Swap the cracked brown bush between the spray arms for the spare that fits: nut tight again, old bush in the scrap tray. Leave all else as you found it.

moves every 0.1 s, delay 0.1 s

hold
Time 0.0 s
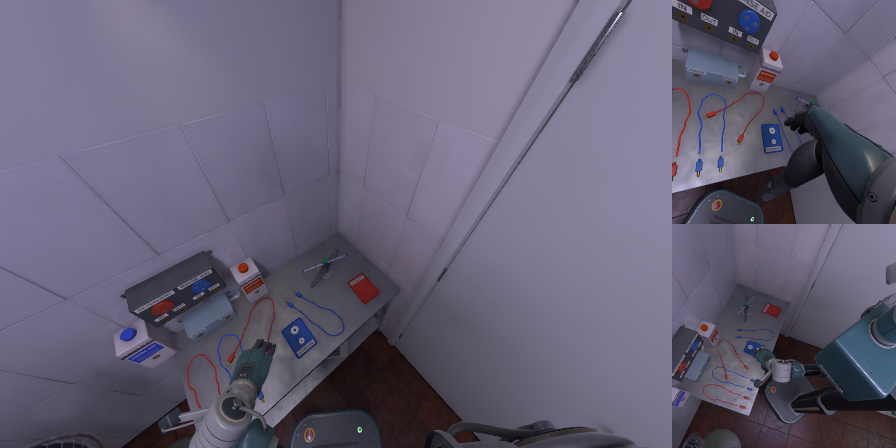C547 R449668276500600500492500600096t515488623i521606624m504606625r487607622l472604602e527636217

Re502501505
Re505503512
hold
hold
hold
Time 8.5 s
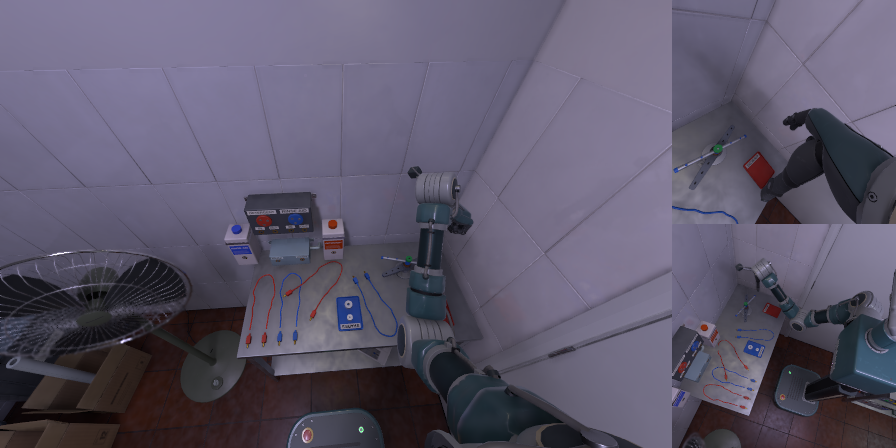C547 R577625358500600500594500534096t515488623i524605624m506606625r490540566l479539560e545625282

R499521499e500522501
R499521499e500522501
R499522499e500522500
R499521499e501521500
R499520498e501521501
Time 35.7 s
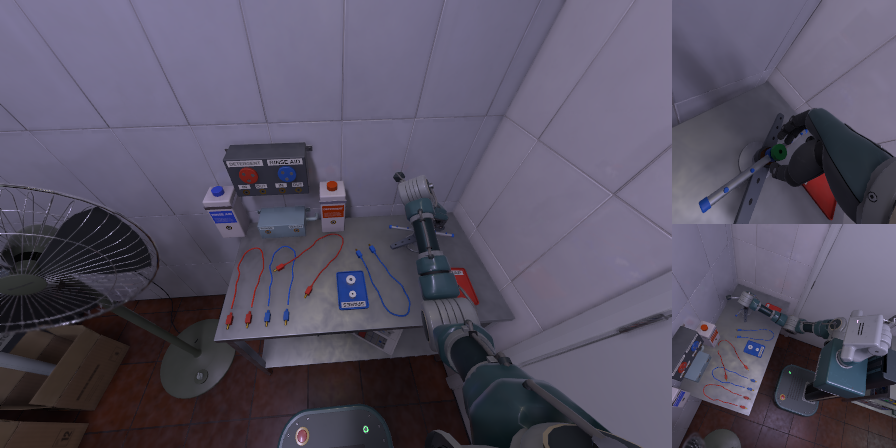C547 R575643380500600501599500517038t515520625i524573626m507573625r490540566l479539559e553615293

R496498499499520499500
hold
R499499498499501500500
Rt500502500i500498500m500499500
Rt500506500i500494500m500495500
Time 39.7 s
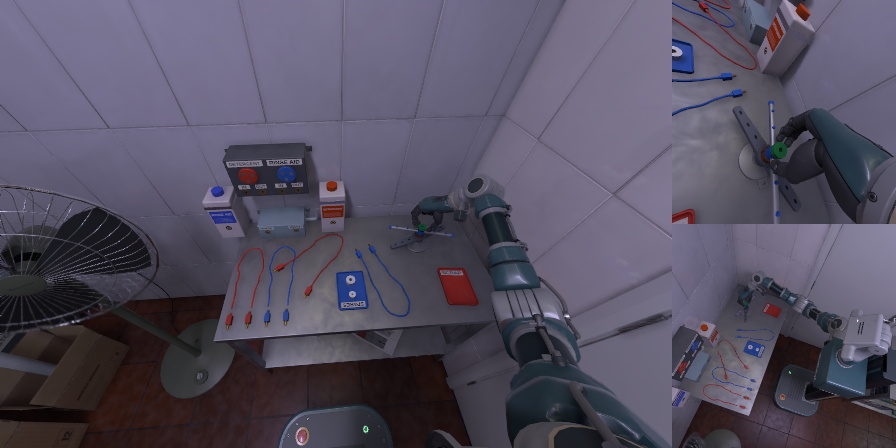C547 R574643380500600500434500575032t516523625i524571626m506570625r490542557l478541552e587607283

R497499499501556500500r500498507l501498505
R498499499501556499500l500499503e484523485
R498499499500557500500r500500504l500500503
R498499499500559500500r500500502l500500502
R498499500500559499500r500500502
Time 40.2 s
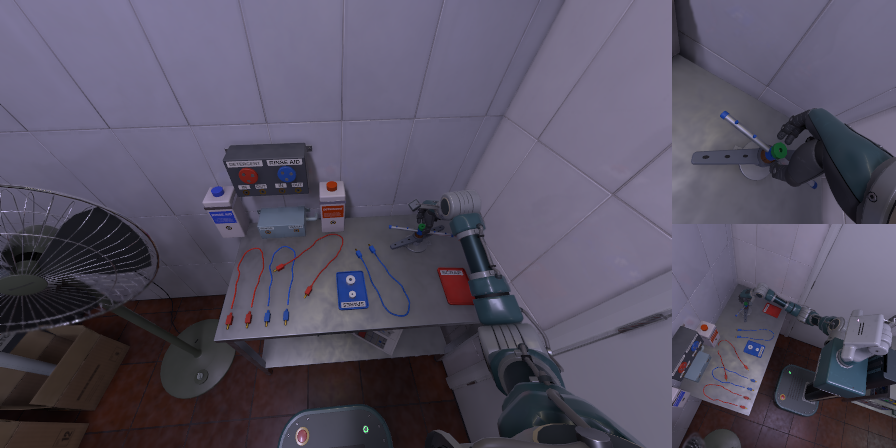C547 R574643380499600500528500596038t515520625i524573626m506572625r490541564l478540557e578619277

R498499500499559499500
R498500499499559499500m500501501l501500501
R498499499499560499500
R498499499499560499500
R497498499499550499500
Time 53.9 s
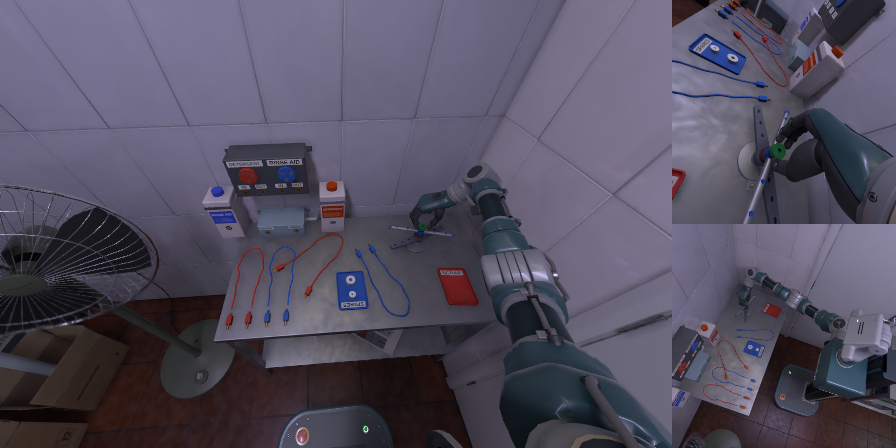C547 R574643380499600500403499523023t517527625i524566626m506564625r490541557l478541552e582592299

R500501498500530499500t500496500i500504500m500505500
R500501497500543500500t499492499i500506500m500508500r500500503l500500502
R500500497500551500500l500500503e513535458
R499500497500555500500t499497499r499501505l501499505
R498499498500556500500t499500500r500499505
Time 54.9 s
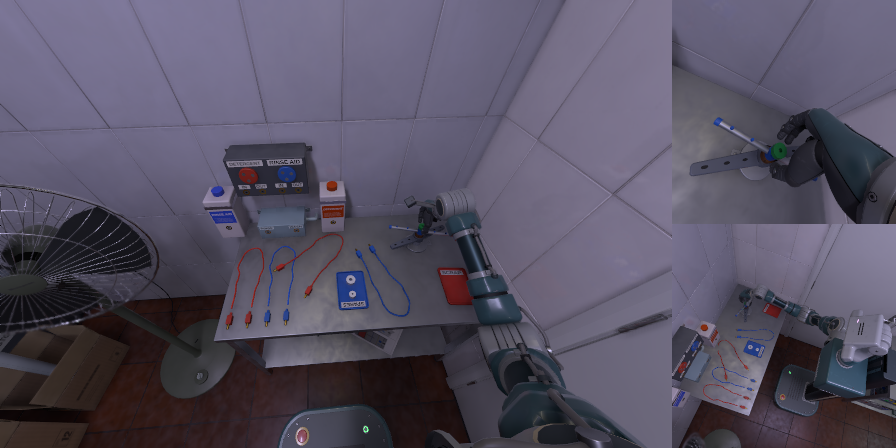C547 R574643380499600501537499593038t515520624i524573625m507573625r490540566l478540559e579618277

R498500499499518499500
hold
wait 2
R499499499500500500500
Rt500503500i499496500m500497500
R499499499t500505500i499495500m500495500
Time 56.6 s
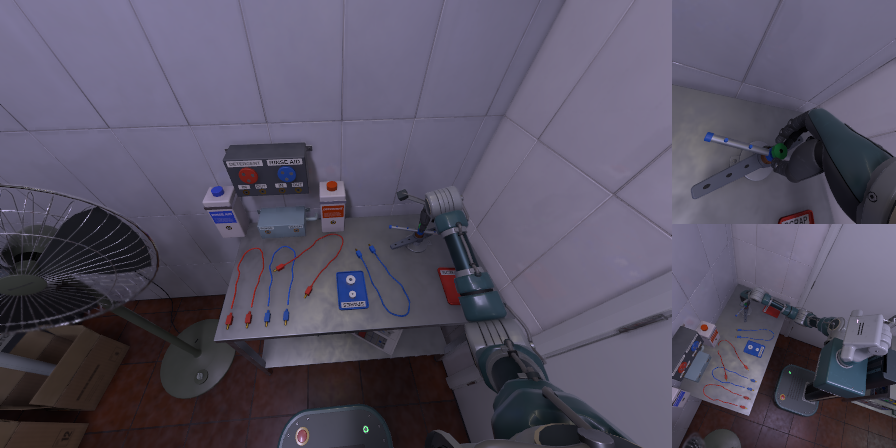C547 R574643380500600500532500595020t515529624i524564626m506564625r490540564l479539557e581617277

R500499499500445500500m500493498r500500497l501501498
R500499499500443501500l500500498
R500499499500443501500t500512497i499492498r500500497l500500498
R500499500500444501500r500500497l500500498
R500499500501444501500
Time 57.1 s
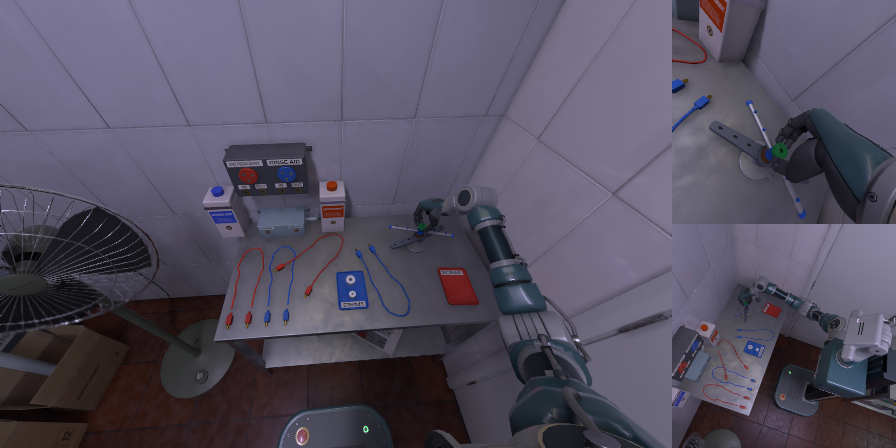C547 R574643380501600500441501581020t516529624i524563625m506563625r490540560l479540554e589605283

R499497500500448501500m500494498r500501498l500501498
R499495500500453501500
R499494499500468501500
Ri498491498r499501499l500501499
hold
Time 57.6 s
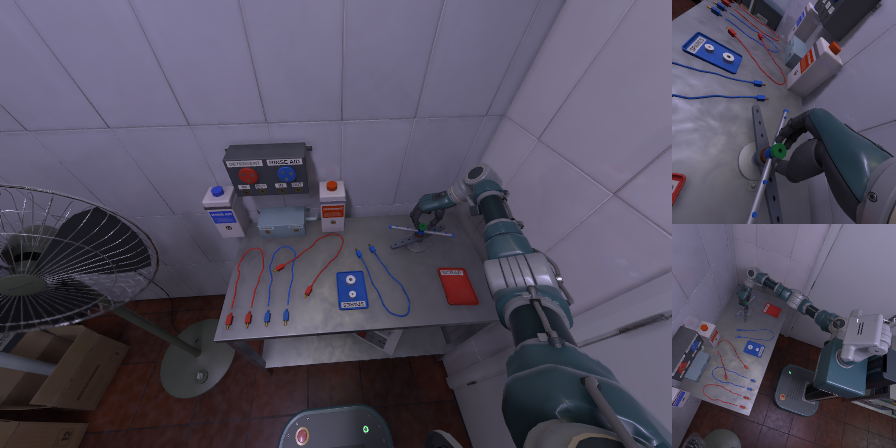C547 R574643380499600500402499519020t516529624i524564626m506563625r491541558l479541552e582591299

hold
R499498499t499511497i499492498m500495498r500501499
R499499499500501499500t500505499i500497499m500498499
R499499499500503499500t500499500i500501500m500501500r500500501
R499499498500507500500t500499500r500499501
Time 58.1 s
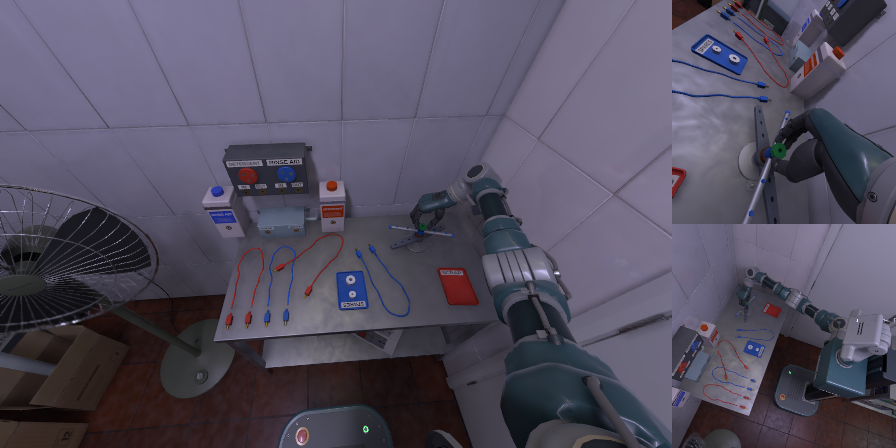C547 R574643380500600500402500520021t516528624i525564626m506563625r490542556l478542551e582591299

R499499498500519500500t500498500i499502500m500502500
R499500498500533500500t500498500i500502500m500502500
R500500497500545499500t500496500i500505500m500505500l500500501
R499500497500552500500t499494500i500508500m500508500r500500503l500500503e512534459
R498500498501555500500i500506499r500499504l501498505e497535465
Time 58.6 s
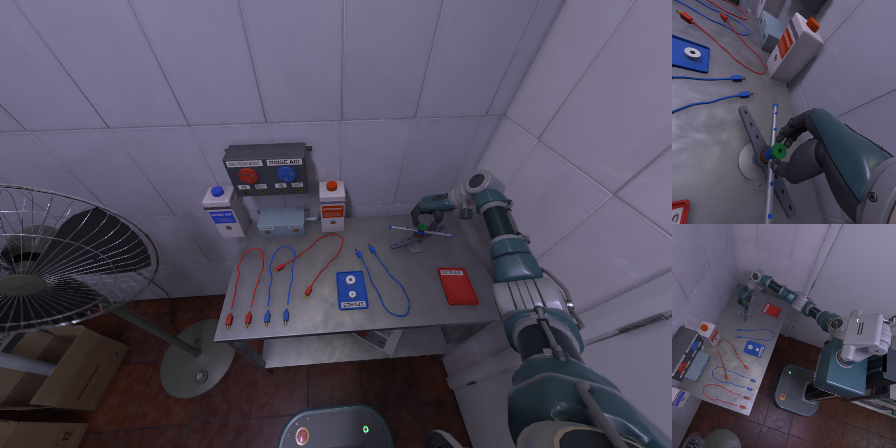C547 R574643380501600500425501566029t516524625i524569626m506567625r490541557l478542552e589605283

R498500499501556500500l500499503
R498499499500557500500r500501504l501497504e481526485
R498499499500558500500r500501504
R498500499500555499500l501499503
R498500500500550499500r500500502
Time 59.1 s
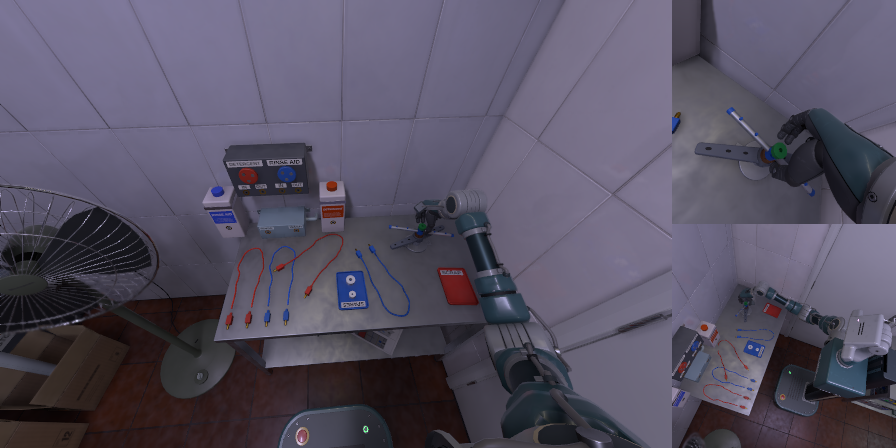C547 R574643380499600501515499599038t515520624i524574625m506573626r490541564l479538558e579618276

R498499499500533499500
R498499499499515499500r500499501
Rl500500501
hold
R499500499
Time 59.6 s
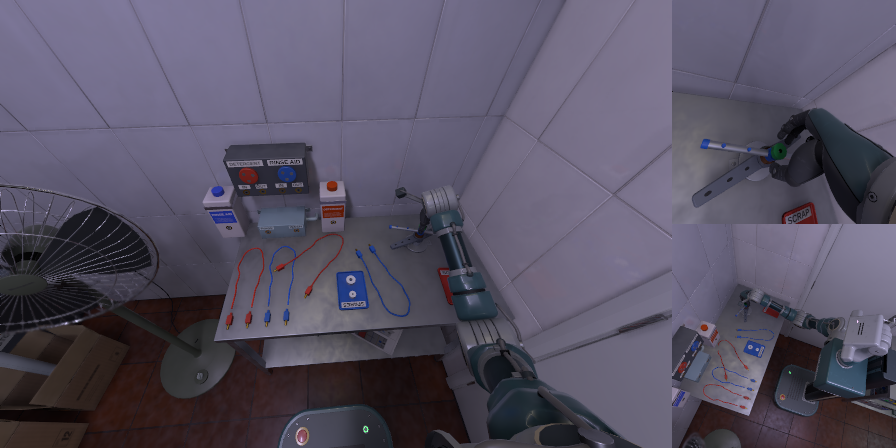C547 R574643380500600500552499586038t515520624i524574625m506573626r490540566l479539560e573620279

hold
Rt500505500i500496500m500495500
R499500499500499500500i500495500
Rt500505500m500494500
R499499499500499500500t500505500i500495500m500494500
R499499499500498500500i500495500m500494500
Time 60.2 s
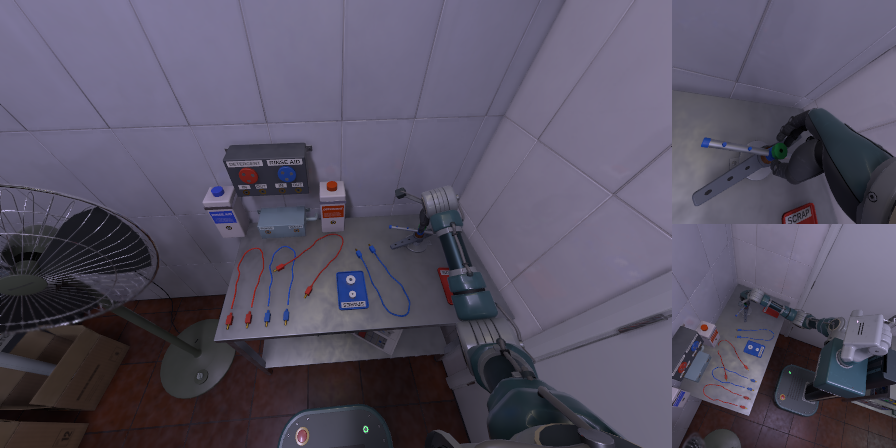C547 R574643380500600500550500586027t516526625i524568625m506566626r490540566l479539560e573619279

Rt499504500i500495500m500494500
R499499499500498500500t499505500i500495500m500499499
R499499499500498500500t500501500i499500500m500498499
R499499499500492500500t500505498i499498499m500496498r500500499l500500499
R500499499500478500500t501510497i499496499m500493498r500500497l500500498
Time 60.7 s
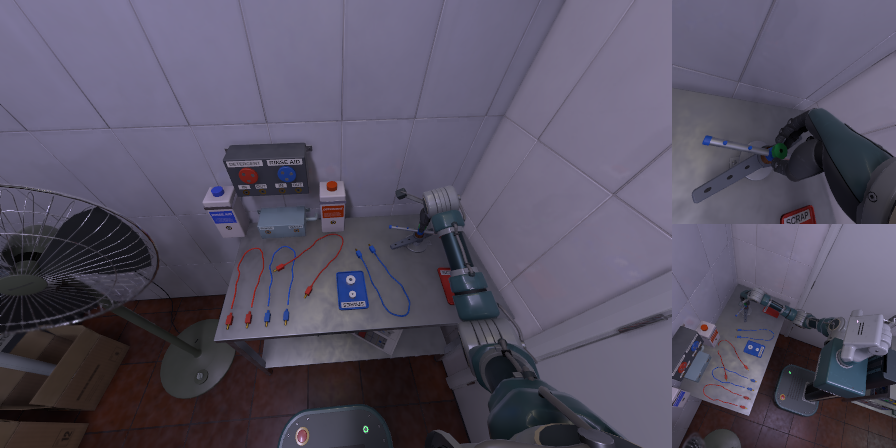C547 R574643380500600500545500589021t515528625i524565625m506564626r490540566l479539560e575619279

R500499499500463500500t501511497i499494499m500493498l501500497
R499499499500451501500t500511497i499494498m500493497r500500497
R499499499500445501500t500512497r500500497l501501497
R500499499501443501500m499493497r500500497
R500499499501443501500r500500497l500500498
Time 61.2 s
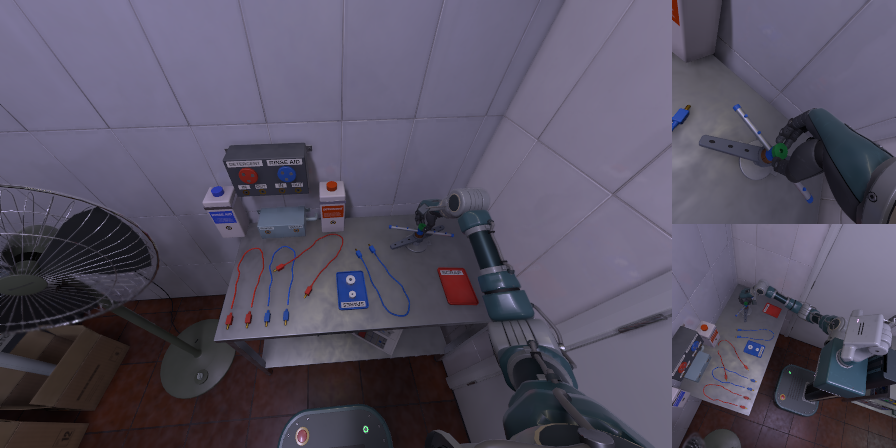C547 R574643380501600500464501593019t516529624i524564625m506563625r490540561l479540555e587611278

R500499500500442501500r500500497l500500498
R499498500500443501500
R499496500500448501500r500501498l500501498
R499494500500456501500
R498494499500474501500
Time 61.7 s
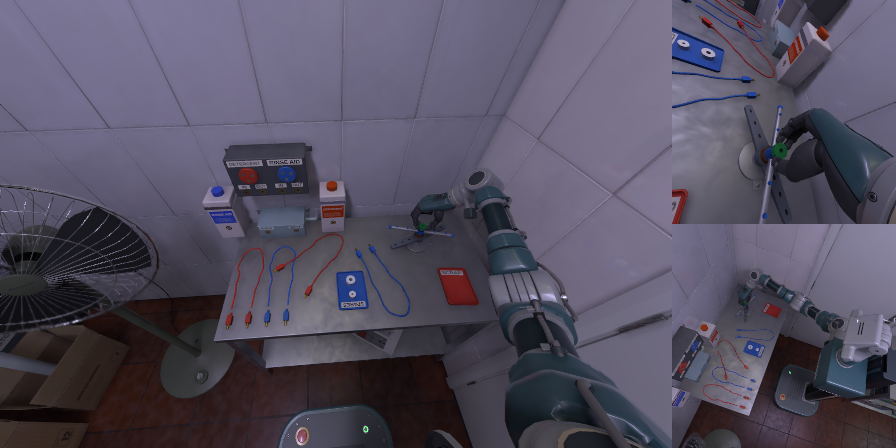C547 R574643380500600500404500527019t517529624i524564625m506563625r490540558l479540553e583594297

R498496499500490500500t498512497r499501499l500501499
R499498498
Rt498510497i500495499m500495498r500501499l500501499
R499496498t499508498i500497500m501496499r500501499l500501499
R499485497
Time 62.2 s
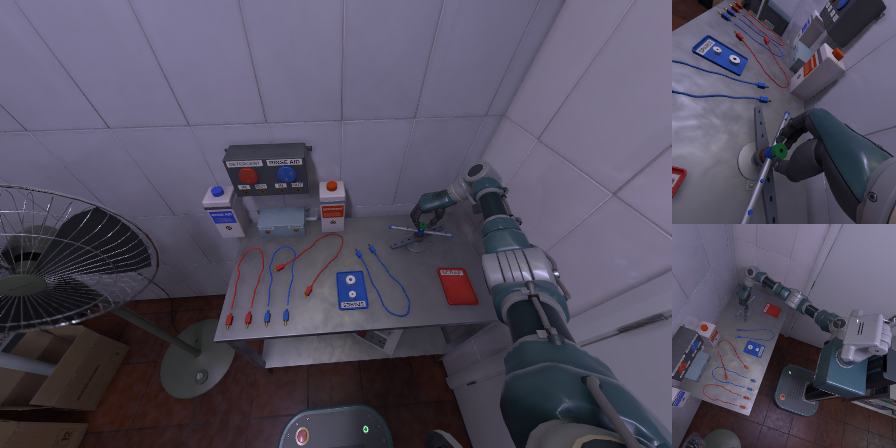C547 R574641380500600500402500519019t515529624i524564625m506563625r490542557l478541551e581591300

R499478493500502500500i499497499r500501499
R499488480500508500500m500494498r500501499
R500503467500514500500
R501514458500517500500t500510497i499496499
R501521452500520500500t501511497i499495499m499493497
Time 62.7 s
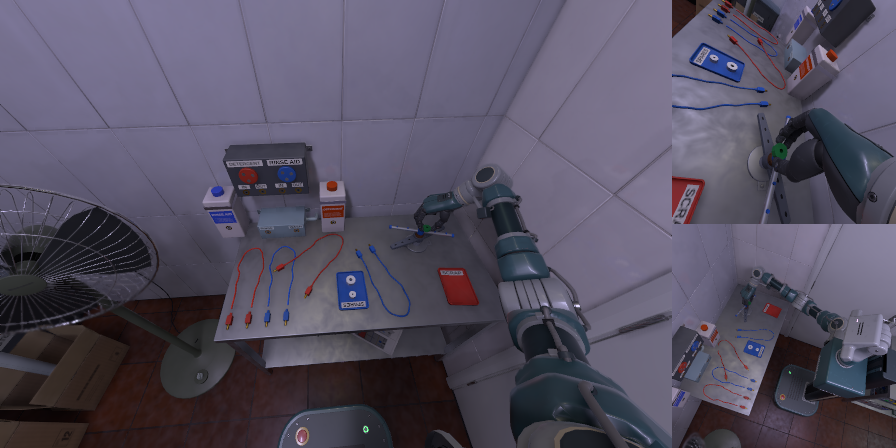C547 R575639369500600501406500535020t515529624i524564625m507563626r490543556l478542551e591602284

R500529446500523500500t501512496e520535428
R500532442500525500500
R499534443500524500500
R499537456499518500500
R499539472499511500500
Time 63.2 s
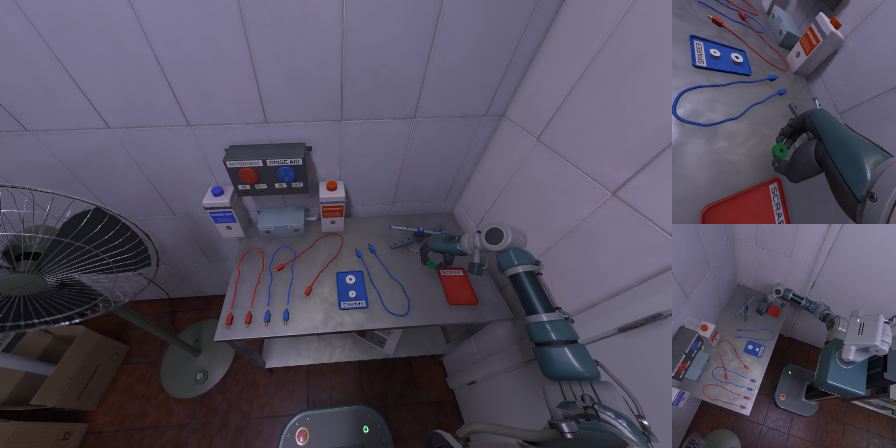C547 R575655343500600501427500568019t515530624i524564625m506563626r490543556l478542551e598616248

R499531488
R500520495t500507498i500496499m500495498
R500508499500500500500t500508498
hold
hold
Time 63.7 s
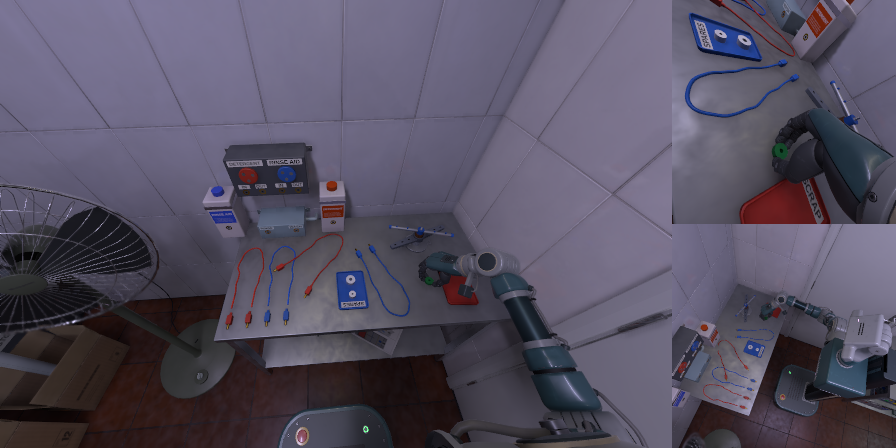C547 R575665340500600500430500572020t515529624i524564625m506563625r490543556l478542551e596618243

R499500499
R499501499
R499502499
R499502499
Rt501510498i499496499
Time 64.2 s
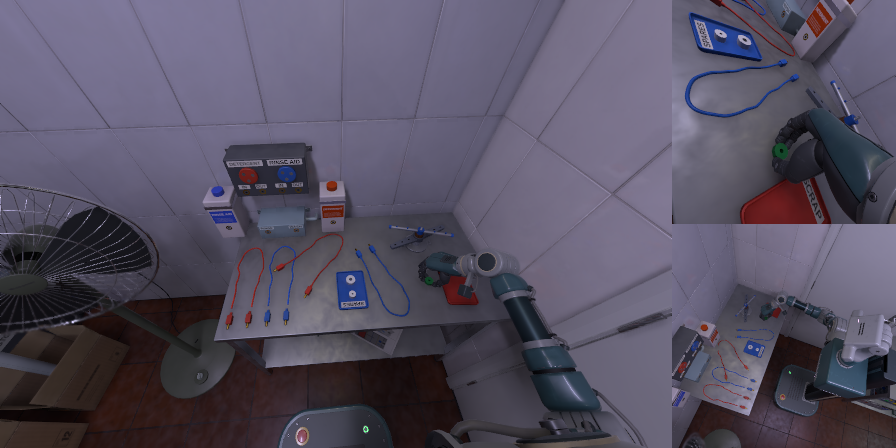C547 R575665340500600500430500572019t515529624i524563625m506563625r490543556l478542551e596618243

Rt501511497m500494498
Rt501513497i499495498
Rt501509498i499496499m500496499
R499500499t500503500i500499500m500499500
R499499499500499500500t500499500i500501500m500501500
Rt500499500i500502500m500501500
R499498499500500500500t500498500i500502500m500502500
R499488499500501500500t500498500i500503500m500503500
R500477502500503500500t500494500i500506500m500507500r500499501l500499501
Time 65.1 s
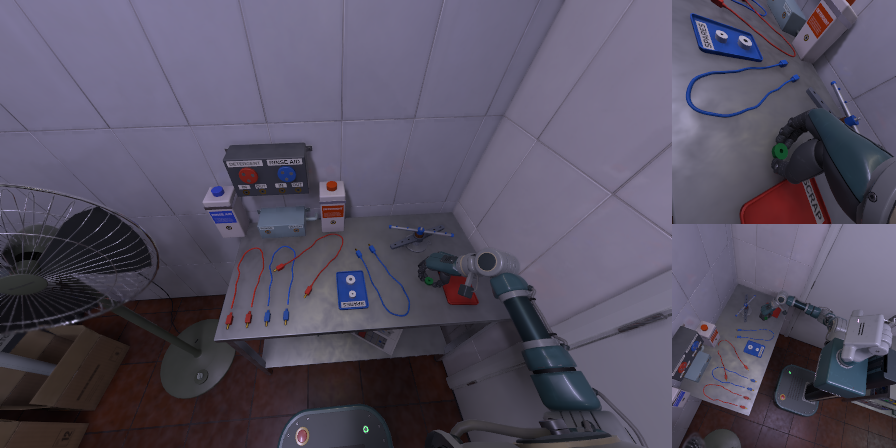C547 R575664340500600500430500571024t515526624i524565625m506565625r490543556l478542551e597618243

R499467514500510500500t500494500i500507500m500508500r500497503l500500503
R499462527500519500500i500506500r500498506l500499504e496500521
R498462541500527499500l501497504e489503531
R498465549500533499500r500500503l501498505e483504540
R497467553501536500500r500500502l500500503
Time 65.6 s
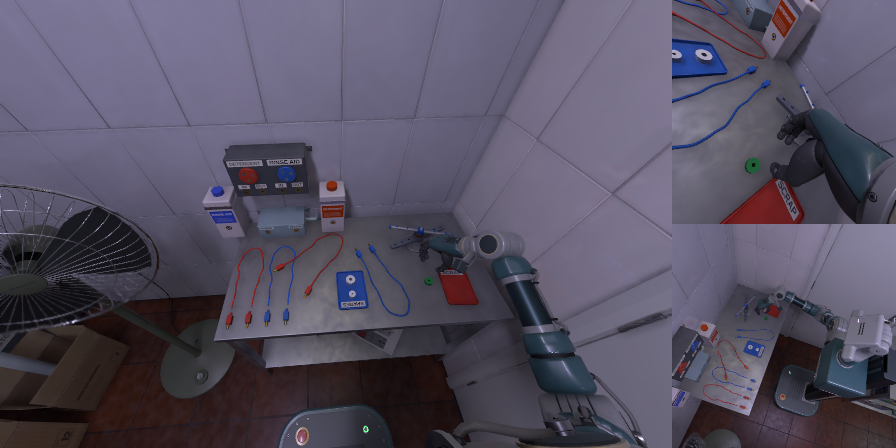C547 R575648353500600500454500589038t515521624i524573625m506573625r490540561l478540555e594618256

R497468553501537500500r500500502l500500503
R498473549500535499500r500500502
R498480543500531499500r500500502
R498498529501521499500r500500502
R499513514501510499500r500500502
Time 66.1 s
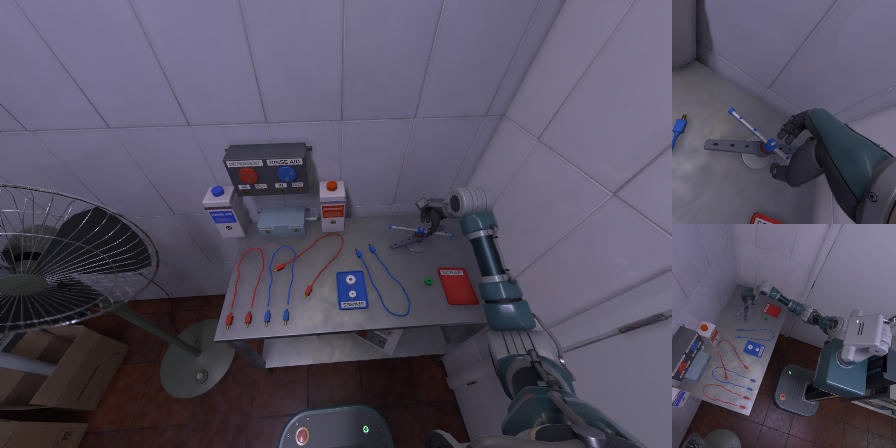C547 R574635377500600500512500599038t515520624i524573625m506573625r490540564l478539559e581616277

R500515503500503499500
R499506500500501500500
hold
R499499499
hold
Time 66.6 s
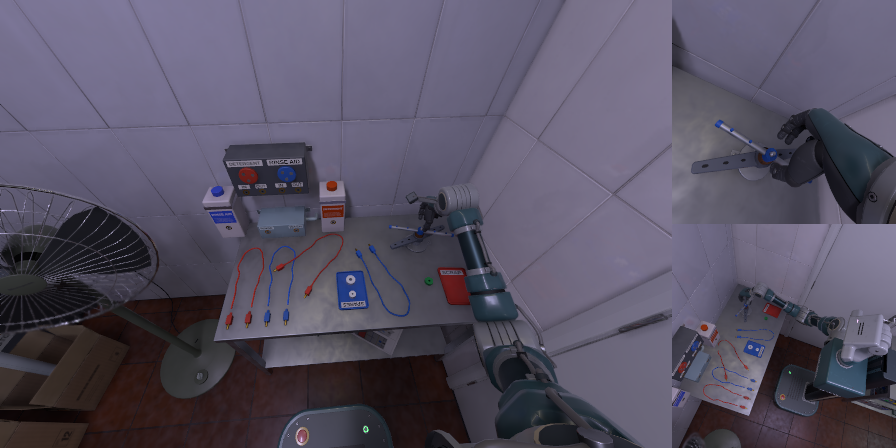C547 R574639380500600500517500599038t515520624i524573625m506573625r490540566l478539559e580617277

hold
R500499499
hold
R500499499
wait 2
R500508499500502500500t500505500i500496500m500495500
R500516500500503500500
R499519500t500505500i500496500m500495500
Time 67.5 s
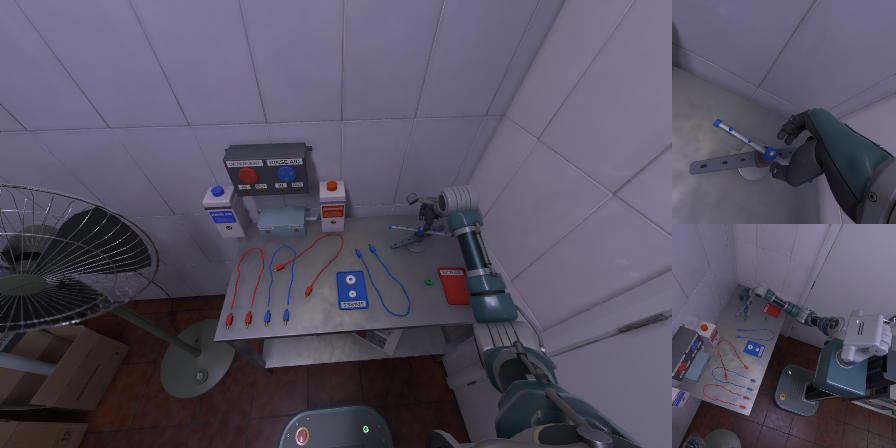C547 R575642380500600500519500598032t515524624i524571625m506570626r490540566l478539559e579618277

R499515500500501500500t500504500i500496500m500495500
R499511499t500504500i500496500m500495500
R500507499t500504500i500496500m500495500
R499503499t500504500i500496500m500495500
Rt500504500i500496500m500495500
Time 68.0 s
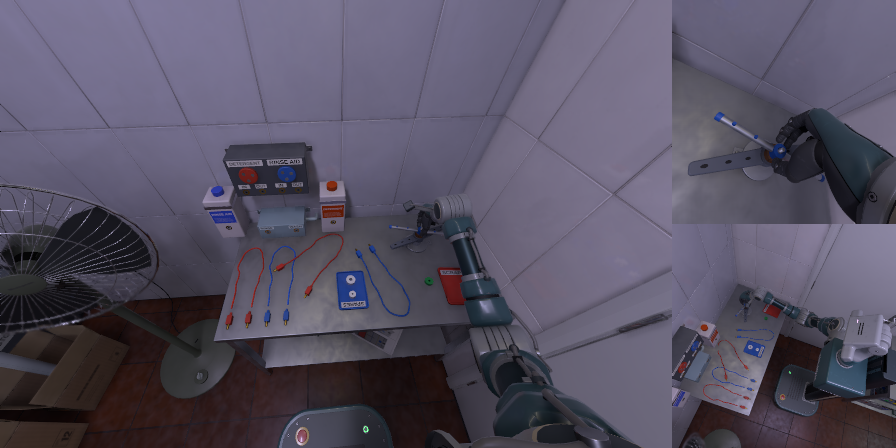C547 R575648380500600500520500598020t515529624i524565625m506563626r490540566l478539559e578619276

R499499499t500499500i500496500m500494500
Ri500498500m500499500
Rt501506498i499499499m500498498
Rt501513497i499498499m500497498r500500497l501500498
Rt501516496i499496498m500495497
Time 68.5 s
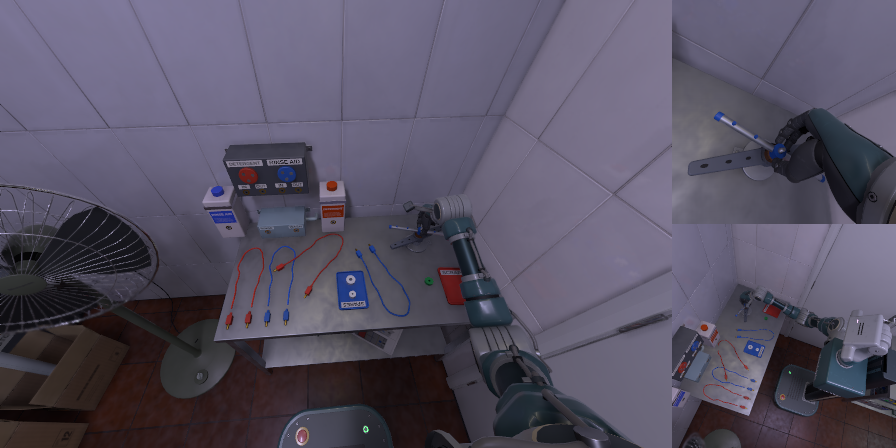C547 R575648380500600500520500598017t515530624i524563625m506560625r490540565l478539559e578619276

Rt501513497i499494499r500500497l501501497
Rm500494498r500500497
Rr500500497l501500498
Ri499494498r500500497l500500498
R498498500r500500497l500500498
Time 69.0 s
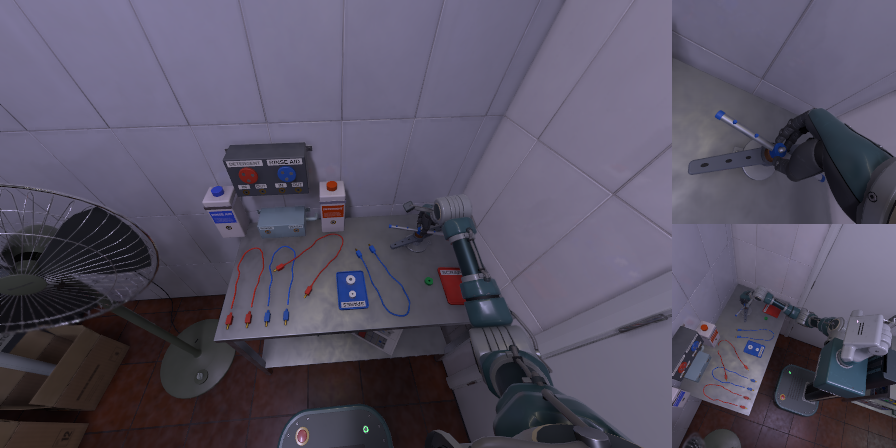C547 R575648380500600500520500598015t515531624i524563625m506559625r490540561l479540555e578619276

hold
Rr500501497l500501498
hold
R499499500
R499493500r499501499l500501498
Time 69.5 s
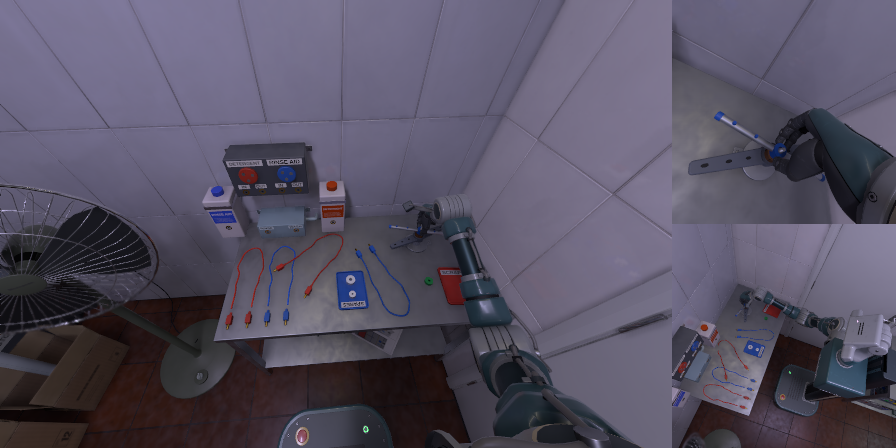C547 R574648380500600500520500598015t514531624i524562625m506559625r491541557l479541552e578619276

R499483500
R499471498
R499462496501498500500r500502499
R501470484500492500500
R503491466500482500500
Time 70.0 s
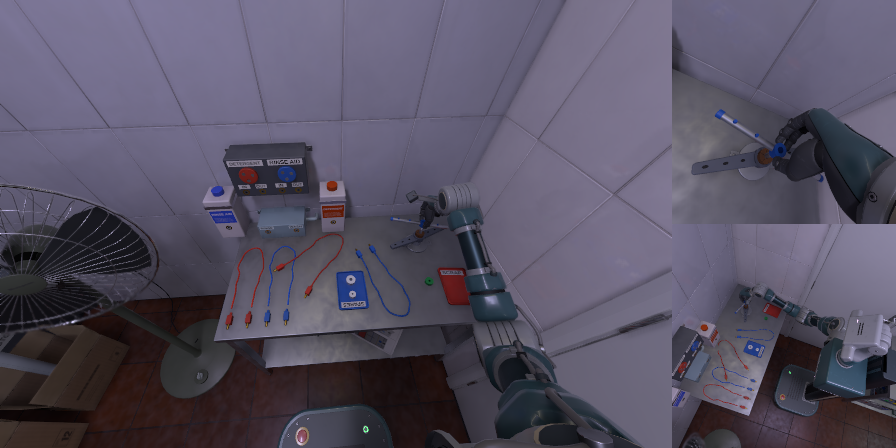C547 R575635378500600500516500599015t515531624i524563625m506559625r490543556l478542551e581617276

R504515454500477500500
R504529454500477500500
R502538463500481500500
R501543474500487500500
R500543484500492500500
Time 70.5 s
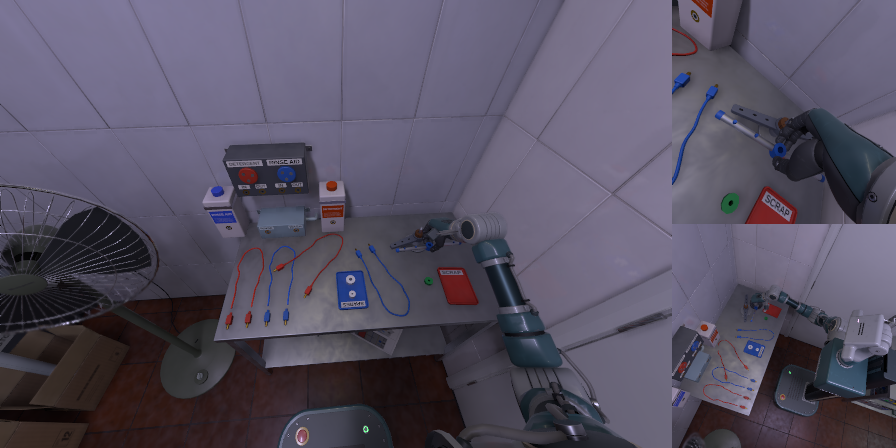C547 R576650359500600501481499598015t515531624i524563625m506559625r490543556l478542551e591620256

R500540492
R500532497
R500521498499500500500
R499511499
hold
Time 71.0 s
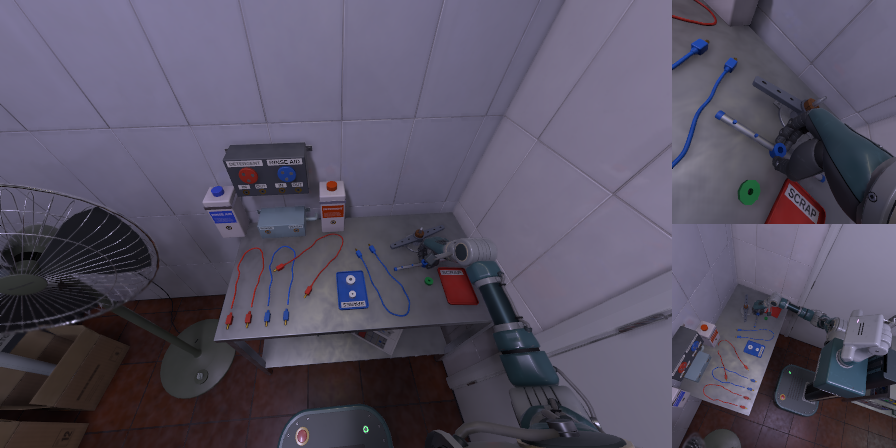C547 R576664357500600500478500598015t515531624i524563625m506559625r490543556l478542551e589623252

hold
R500501499500500500500
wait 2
R499500499t501506498i500497499m500498499
R499499500500499500500t500499500i500499500m500499500
Ri500501500m500501500
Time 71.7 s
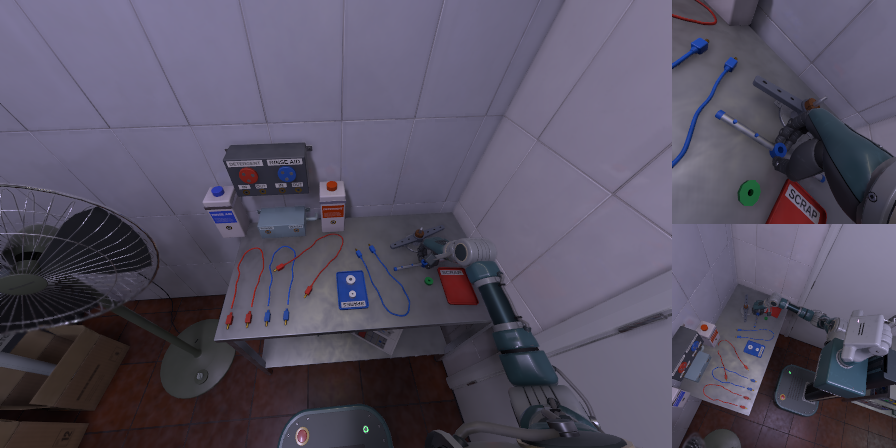C547 R576664357500600500477500597016t515530624i524563625m506559625r490543556l478542551e589623252

R499497499500500500500t500499500i500502500m500502500
R499488499t500499500i500503500m500503500
R499476500500501500500t500498500i500503500m500503500e502497503
R499461504500503500500t500492500i500508500m500511500r500498504l500499503e503495509
R498451509500505500500t500487500i500513500m500515500
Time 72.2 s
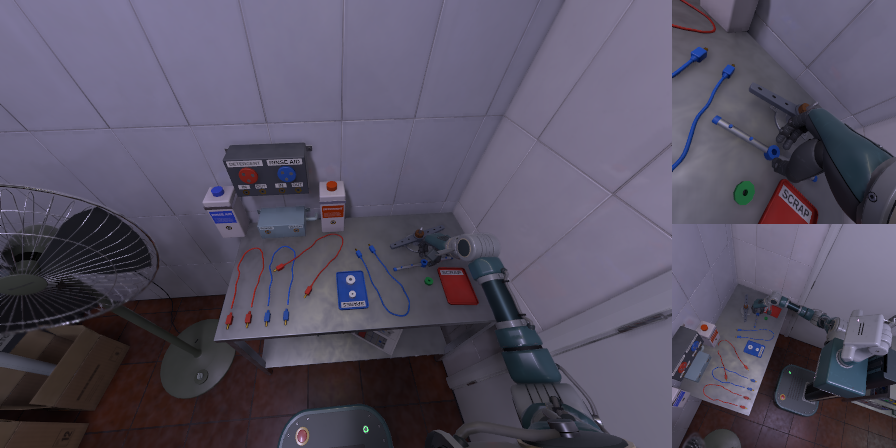C547 R576656358500600500479500598025t515526624i524568625m506565625r490543556l478541551e589622254

R498449521500511499500t500486500i500514500m500516500r500498507l501498506
R497455532500517499500t500491500i499508500l500499503
R495466542500523500500
R495478544500524500500r500500502l500500502
R496493534500518500500r500500502
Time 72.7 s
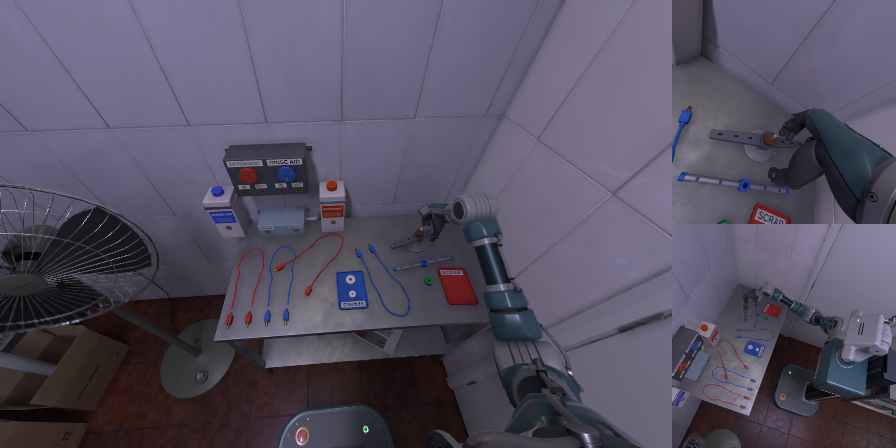C547 R575636375500600500510500600052t515513625i523580625m506581626r490541563l478540556e583617274

R497505520500511499500r500500502
R499507507501505499500r500500502l500500502
R499503502501502500500
Rl501500501
hold
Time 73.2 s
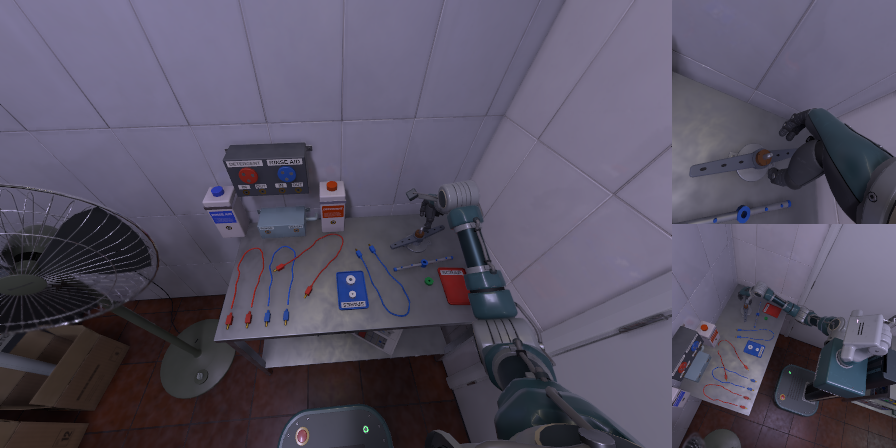C547 R574637380500600500520500598053t515513625i523580625m506581626r490541566l479540559e579617278

hold
hold
R499500498
R500500498
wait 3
R499508499t500505500i500495500m500495500
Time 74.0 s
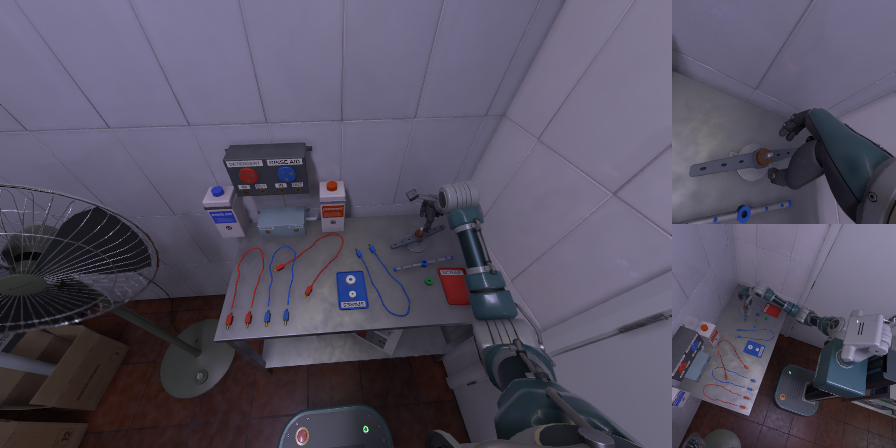C547 R575638380500600500520500598053t515513625i523580625m506581626r490541566l479540559e579617278

R499517499
R499523499t500505500m500495500
R500521499t500505500i500495500m500495500
R499519499m500495500
R499517499t500504500i500496500m500495500
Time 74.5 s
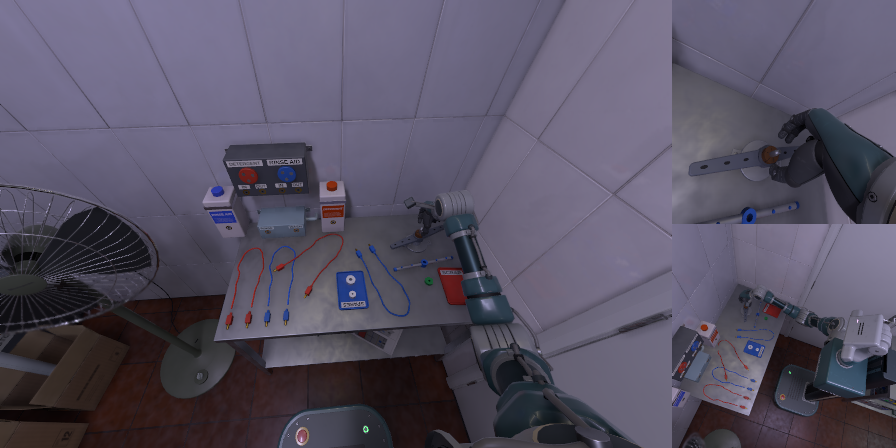C547 R575647380500600500520500598040t515519625i523574625m506574626r490541566l479540559e578619276

R499512499t500505500i500496500m500494500
R499508499t500505500i500496500m500495500
Rt500505500i500496500m500494500
R499501499t500505500i500496500m500494500
Rt500505500i500496500m500494500
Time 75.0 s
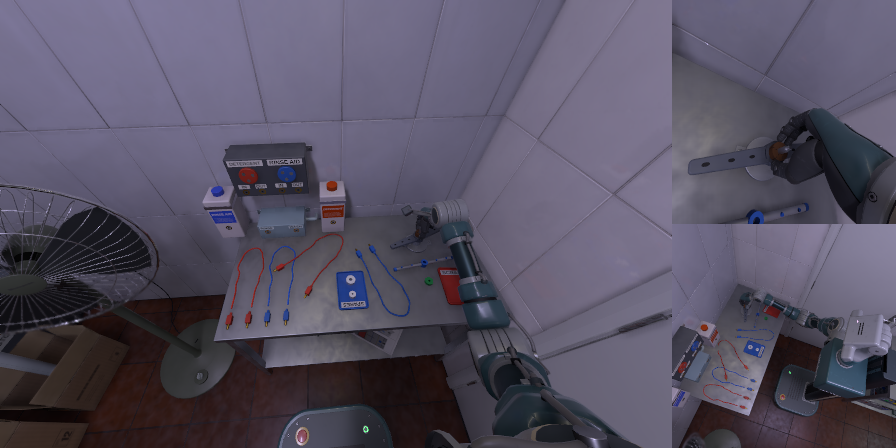C547 R574652380500600500520500598026t515525625i523568625m506566626r490541566l479540559e577620275

Rt500500499i500495500m500500499
Rt500505499i500499500m500498499
Rt501511497i500498499m500495498r500500498l500500499
Rt501514497i500497499m500493498r500500497l500500497
Rt501511498m500495498
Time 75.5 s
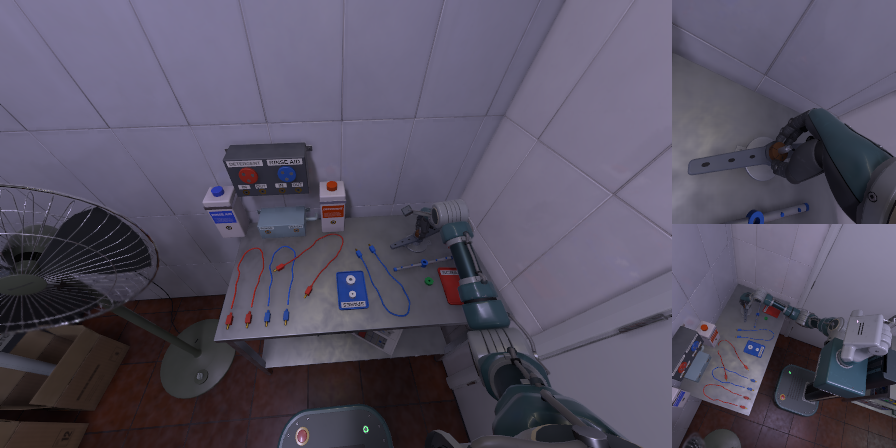C547 R574652380500600500520500598024t515527624i524566625m506564626r490541565l479540559e577620275

R500497499i499496499r500500497
R500488499m499494498r500500497l501501498
R499476499l501501498
R499464499r500500497l501501498
R501459496500499499500l500500498
